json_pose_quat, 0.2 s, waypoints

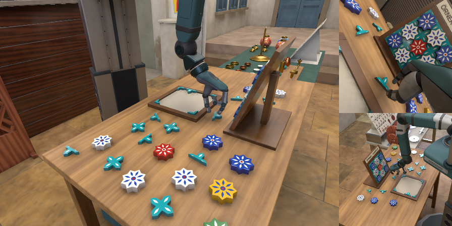R 470 176 40, 16 -16 -97, 78 63 2, 10, tips 15 29 124, 15 64 125, 6 44 73. Base. Camera 954 -259 392, -77 41 -49, 48 87 -4
{"arm": {"position": [0.470, 0.176, 0.040], "rotation": [0.106, 0.427, 0.897, -0.040], "gripper": 0.010, "thumb": [0.015, 0.029, 0.124], "index": [0.015, 0.064, 0.125], "middle": [0.006, 0.044, 0.073]}, "base": [0.000, 0.000, 0.000]}

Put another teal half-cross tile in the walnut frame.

{"arm": {"position": [0.470, 0.176, 0.023], "rotation": [0.107, 0.427, 0.897, -0.040], "index": [0.015, 0.063, 0.125], "middle": [0.006, 0.044, 0.074]}}
